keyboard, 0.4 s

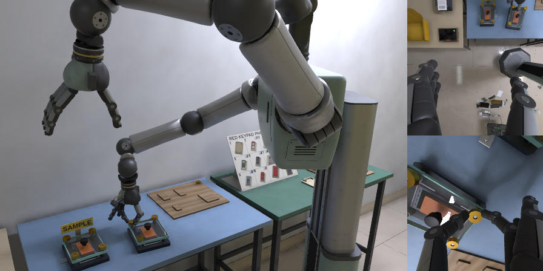R -285 746 1250, 1 100 1, -90 1 44, 20, tips 0 -20 144, 23 88 141, 0 18 146, -23 80 144. L -264 202 750, -20 97 17, 86 9 50, 126, tips 0 76 145, 23 -74 147, 0 -74 147, -23 -74 147. Base. Camera 1588, 0 29 96, 100 -1 0

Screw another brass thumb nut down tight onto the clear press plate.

R> x4 thumb 0 -5 1 index 0 1 -1 middle 0 10 4
